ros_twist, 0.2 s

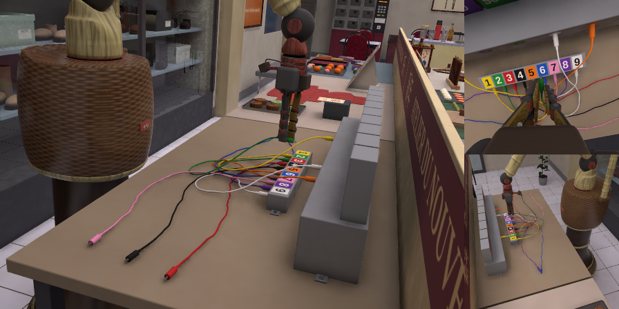R 631 -20 151, -1 -1 -100, -18 -98 1, 10. Base. Camera 839 -1136 486, -28 90 -34, 94 32 7

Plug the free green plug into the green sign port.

twist: {linear: {x: 0.175, y: 0.106, z: -0.082}, angular: {x: -0.01, y: -0.02, z: 0.61}}
gripper: {position: 0.000}
cmd_vel: {linear: {x: 0.000, y: 0.000}, angular: {z: 0.00}}
